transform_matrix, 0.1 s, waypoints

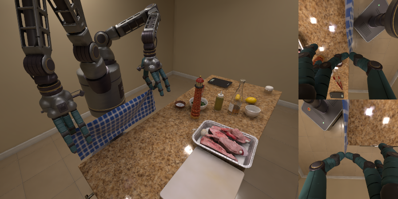R 27 -622 1174, -2 2 -100, 72 -70 -2, 0, tips 0 -29 230, 37 125 232, 0 0 231, -37 124 232. L 450 -180 1178, 3 0 -100, -71 70 -2, 0, tips 0 17 232, 37 -125 232, 0 -10 235, -37 -125 232. Camera 466 -1155 1679, -4 84 -53, 100 1 -6
right matrix: 0.699 0.715 -0.017 0.027 0.715 -0.699 0.015 -0.622 -0.001 -0.023 -1.000 1.174; gripper: 0.000; thumb: 0.000 -0.029 0.230; index: 0.037 0.125 0.232; middle: 0.000 0.000 0.231; ring: -0.037 0.124 0.232
left matrix: -0.701 -0.713 0.026 0.450 -0.713 0.701 -0.002 -0.180 -0.017 -0.020 -1.000 1.178; gripper: 0.000; thumb: 0.000 0.017 0.232; index: 0.037 -0.125 0.232; middle: 0.000 -0.010 0.235; ring: -0.037 -0.125 0.232

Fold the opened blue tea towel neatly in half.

right matrix: 0.706 0.708 -0.031 -0.003 0.708 -0.705 0.033 -0.593 0.002 -0.046 -0.999 1.170; thumb: 0.000 -0.016 0.226; index: 0.037 0.124 0.232; middle: 0.000 -0.019 0.221
left matrix: -0.701 -0.713 0.007 0.421 -0.713 0.701 0.005 -0.149 -0.009 -0.001 -1.000 1.172; thumb: 0.000 -0.002 0.224; middle: 0.000 0.018 0.221; ring: -0.037 -0.125 0.231
